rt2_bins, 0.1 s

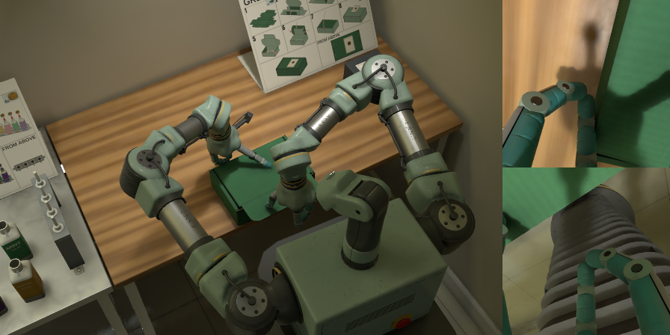R 308 -18 909, -8 -7 -99, -81 -57 10, 54, tips 0 -88 145, 8 4 147, -7 4 147. L 588 58 866, 14 -15 -98, -69 -72 1, 74, tips 0 118 122, 7 -4 147, -7 -4 147. Base. Camera -450 381 2262, 56 -21 -80, -40 -92 -4

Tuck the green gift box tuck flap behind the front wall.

0 128 128 118 128 128 128 160 128 128 128 128 128 128 128 128 128 128 128 128 128 128 128 127 128 128 128 128 128 128 128 128 127 128 128 128
